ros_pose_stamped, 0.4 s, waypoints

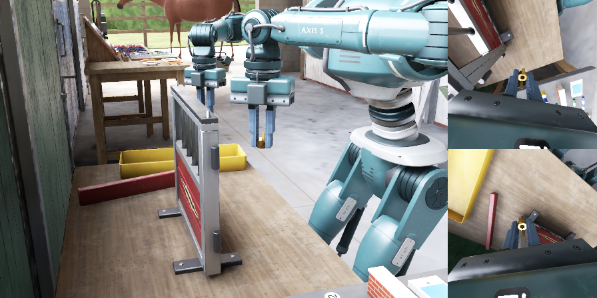R 420 -203 265, -1 -1 -100, -68 74 0, 17. L 418 252 305, 0 1 -100, -81 58 0, 17. Base. Camera 705 1036 552, -25 -92 -30, -96 27 -1
right_pose: {position: {x: 0.4199, y: -0.2034, z: 0.2648}, orientation: {x: 0.363, y: -0.932, z: 0.004, w: 0.006}}
right_gripper: {position: 0.0168}
left_pose: {position: {x: 0.4178, y: 0.2524, z: 0.3046}, orientation: {x: -0.458, y: 0.889, z: 0.002, w: 0.003}}
left_gripper: {position: 0.0167}
base: {forward: 0.0000, left: 0.0000, turn_left: 0.000}

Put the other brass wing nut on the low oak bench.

right_pose: {position: {x: 0.4098, y: -0.2213, z: 0.1370}, orientation: {x: 0.566, y: -0.824, z: 0.005, w: 0.006}}
right_gripper: {position: 0.0002}
left_pose: {position: {x: 0.4145, y: 0.2672, z: 0.1768}, orientation: {x: -0.243, y: 0.970, z: 0.003, w: 0.002}}
left_gripper: {position: 0.0002}
